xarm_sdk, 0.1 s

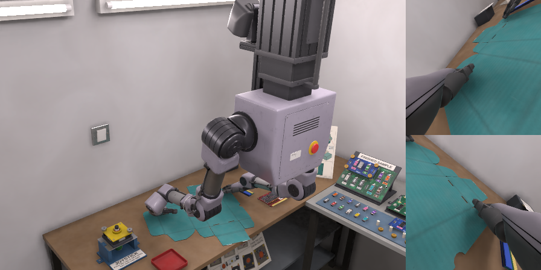R 465 -281 -3, 3 1 -100, 100 4 3, 28, tips 56 104 75, 30 140 101, 5 153 102, -20 144 98, -44 119 89. L 530 128 -3, 2 -2 -100, -79 61 -3, 28, tips 56 -104 74, 30 -141 100, 5 -153 102, -20 -145 98, -44 -120 89. Base. Camera -744 946 1119, 71 -58 -40, -63 -78 2
right.set_servo_cartesian([464.5, -280.9, -2.8, 178.1, -0.2, 92.2])
right.set_gripper_position(249)
right.move_thumb(55.7, 103.7, 74.8)
right.move_index(29.9, 140.5, 100.6)
right.move_middle(5.0, 153.1, 101.5)
right.move_ring(-20.1, 144.4, 97.6)
right.move_little(-43.6, 119.4, 88.9)
left.set_servo_cartesian([529.6, 128.0, -2.6, -178.1, -0.1, -127.8])
left.set_gripper_position(248)
left.move_thumb(56.0, -103.9, 74.3)
left.move_index(30.0, -140.7, 100.4)
left.move_middle(5.0, -153.2, 102.0)
left.move_ring(-20.1, -144.5, 97.6)
left.move_little(-43.7, -119.6, 88.6)
base.move(0.0, 0.0, 0.0)

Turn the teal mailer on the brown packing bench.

right.set_servo_cartesian([464.6, -281.0, -13.3, 178.1, -0.2, 92.2])
right.set_gripper_position(250)
right.move_thumb(55.4, 103.8, 74.8)
right.move_index(29.9, 143.4, 96.8)
right.move_ring(-19.8, 144.2, 97.5)
right.move_little(-44.3, 122.1, 85.3)
left.set_servo_cartesian([529.8, 128.7, -13.8, -178.0, 0.0, -127.8])
left.set_gripper_position(244)
left.move_thumb(55.3, -104.3, 74.6)
left.move_index(29.9, -143.4, 96.7)
left.move_ring(-19.8, -144.3, 97.4)
left.move_little(-44.3, -122.0, 85.3)
base.move(0.1, 0.1, 0.0)
